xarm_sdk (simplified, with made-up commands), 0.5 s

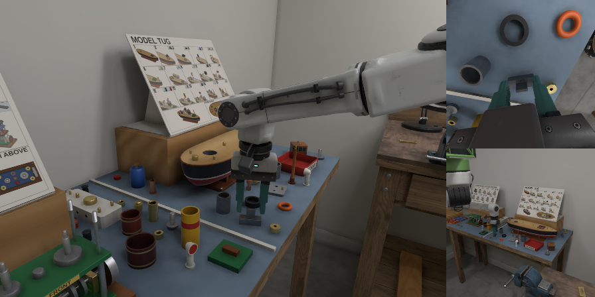R 855 126 42, 0 1 -100, -98 -22 0, 40. Base. Camera 737 707 376, 29 -90 -32, -95 -32 3
arm.set_servo_cartesian([854.8, 125.7, 41.6, -179.9, 0.5, -77.3])
arm.set_gripper_position(364)
base.move(0.0, 0.0, 0.0)

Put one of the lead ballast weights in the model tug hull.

arm.set_servo_cartesian([854.1, 125.3, 42.1, -179.9, 0.5, -77.4])
arm.set_gripper_position(2)
